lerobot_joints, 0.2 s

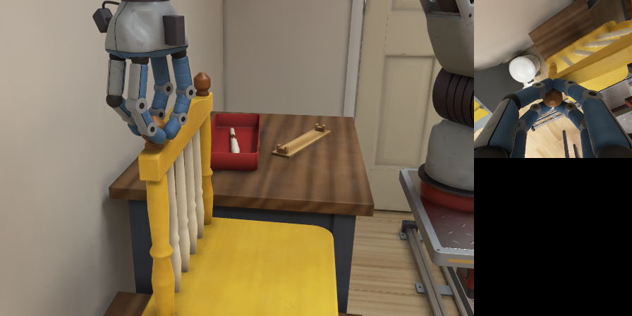R joints -36 29 78 0 73 155, 805 364 1010, 0 0 -100, -48 -88 0, 0, tips 19 -5 145, 18 6 146, -18 8 145, -18 -9 146. Torso joints 303. Base. Camera 619 913 1191, 14 -92 -36, -99 -15 0
{"j1.pos": -36.4, "j2.pos": 29.0, "j3.pos": 78.2, "j4.pos": 0.1, "j5.pos": 72.6, "j6.pos": 155.3, "grip.pos": 0, "thumb_x.pos": 19.3, "thumb_y.pos": -5.2, "thumb_z.pos": 144.5, "index_x.pos": 18.4, "index_y.pos": 6.3, "index_z.pos": 145.6, "middle_x.pos": -18.4, "middle_y.pos": 7.9, "middle_z.pos": 145.0, "ring_x.pos": -18.4, "ring_y.pos": -8.6, "ring_z.pos": 145.7, "t1.pos": 302.9, "forward.pos": 0.0, "left.pos": 0.0, "turn_left.pos": 0.0}

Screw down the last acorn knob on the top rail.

{"j1.pos": -36.5, "j2.pos": 29.1, "j3.pos": 77.9, "j4.pos": 0.1, "j5.pos": 72.9, "j6.pos": 167.2, "grip.pos": 0, "thumb_x.pos": 18.3, "thumb_y.pos": -6.2, "thumb_z.pos": 143.0, "index_x.pos": 18.4, "index_y.pos": 1.3, "index_z.pos": 141.1, "middle_x.pos": -18.4, "middle_y.pos": 2.9, "middle_z.pos": 141.6, "ring_x.pos": -18.4, "ring_y.pos": -2.6, "ring_z.pos": 141.2, "t1.pos": 303.0, "forward.pos": 0.0, "left.pos": 0.2, "turn_left.pos": 0.0}
